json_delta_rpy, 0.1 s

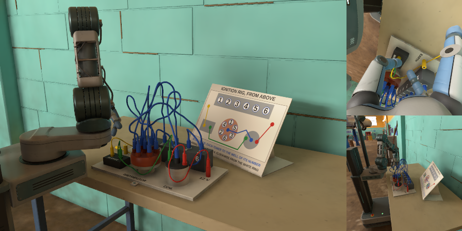R 345 28 108, -8 -36 -93, 97 -24 1, 25, tips 0 -22 158, 121 0 141, 0 22 158, -121 0 141. Base. Camera -455 -994 529, 73 62 -27, 64 -77 -2

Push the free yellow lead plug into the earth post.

{"arm": {"position": {"x": 15.2, "y": 15.8, "z": 0.1}, "rotation": {"roll": 3.2, "pitch": -1.1, "yaw": -3.3}, "grip": 0.16}}
